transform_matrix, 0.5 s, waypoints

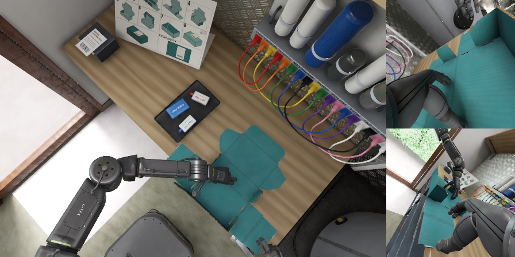R 507 -225 61, 13 25 -96, 34 90 28, 58, tips 12 4 105, 20 74 105, 5 75 105, -8 33 55, -18 33 49. L 587 54 13, 2 -1 -100, -59 81 -2, 81, tips 13 8 103, 19 -89 104, 5 -89 105, -8 -34 55, -18 -33 51. Base. Camera 492 118 1059, 16 15 -98, 70 -72 0
right matrix: -0.930 0.343 0.130 0.507 0.366 0.897 0.250 -0.225 -0.031 0.280 -0.960 0.061; gripper: 0.058; thumb: 0.012 0.004 0.105; index: 0.020 0.074 0.105; middle: 0.005 0.075 0.105; ring: -0.008 0.033 0.055; little: -0.018 0.033 0.049
left matrix: -0.809 -0.588 0.020 0.587 -0.588 0.809 -0.015 0.054 -0.007 -0.023 -1.000 0.013; gripper: 0.081; thumb: 0.013 0.008 0.103; index: 0.019 -0.089 0.104; middle: 0.005 -0.089 0.105; ring: -0.008 -0.034 0.055; little: -0.018 -0.033 0.051
base: 0.000 0.000 0.000

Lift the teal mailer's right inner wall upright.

right matrix: -0.980 0.141 0.139 0.491 0.181 0.924 0.337 -0.231 -0.081 0.356 -0.931 0.010; thumb: 0.012 0.003 0.105; middle: 0.005 0.074 0.106; little: -0.018 0.033 0.050
left matrix: -0.809 -0.587 0.005 0.587 -0.587 0.809 -0.002 0.055 -0.003 -0.005 -1.000 0.004; gripper: 0.080; thumb: 0.014 0.007 0.103; middle: 0.003 -0.092 0.106
